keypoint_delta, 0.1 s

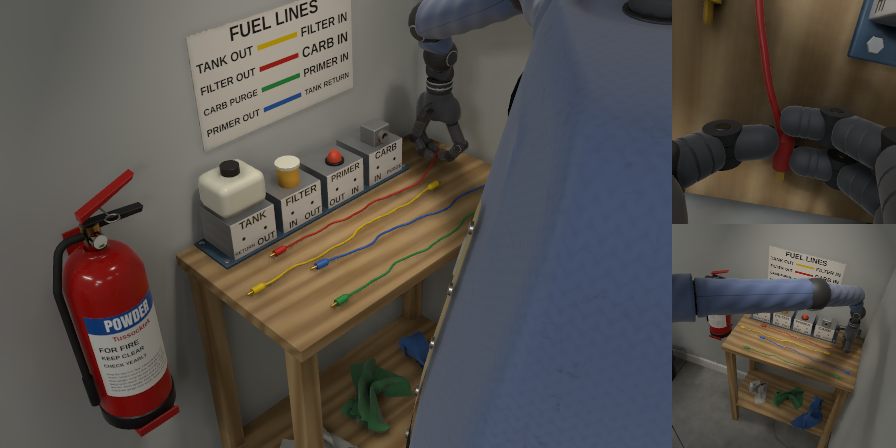R 214 899 1552, 1 100 -1, -78 2 63, 3, tips 0 -15 157, 15 6 160, -15 15 159. Base. Camera 919, -2 57 82, 100 4 0

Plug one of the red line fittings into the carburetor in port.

R500473498498499506502499496t500512494i500489494m500489495 B500500500
